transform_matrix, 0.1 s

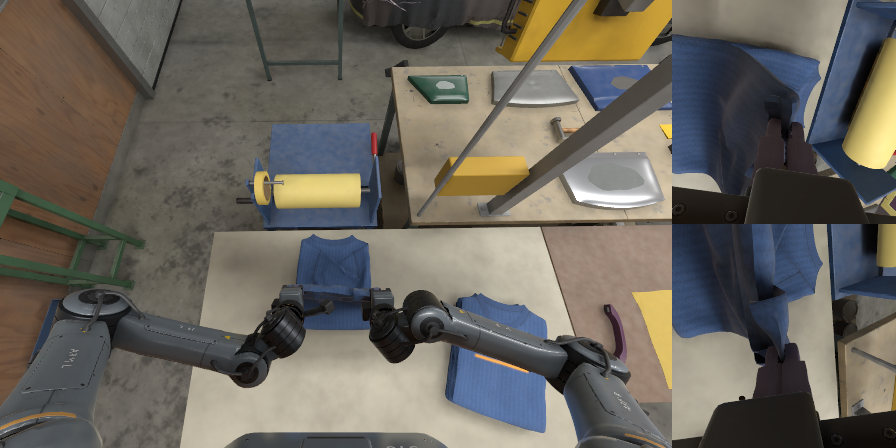R 294 -106 246, 48 1 -87, 87 2 48, 4. L 303 104 245, 49 1 -87, 87 2 49, 7. Base. Head 0 69. Camera 216 0 980, 36 0 -93, 0 -100 0
right matrix: -0.020 0.875 0.484 0.294 1.000 0.018 0.008 -0.106 -0.002 0.484 -0.875 0.246; gripper: 0.004
left matrix: -0.019 0.873 0.487 0.303 1.000 0.019 0.006 0.104 -0.004 0.487 -0.874 0.245; gripper: 0.007
base: 0.000 0.000 0.000
head: 0.000 1.201

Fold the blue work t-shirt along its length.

right matrix: -0.020 0.862 0.507 0.276 1.000 0.018 0.008 -0.105 -0.002 0.507 -0.862 0.253; gripper: 0.000
left matrix: -0.019 0.865 0.502 0.283 1.000 0.015 0.013 0.104 0.004 0.502 -0.865 0.253
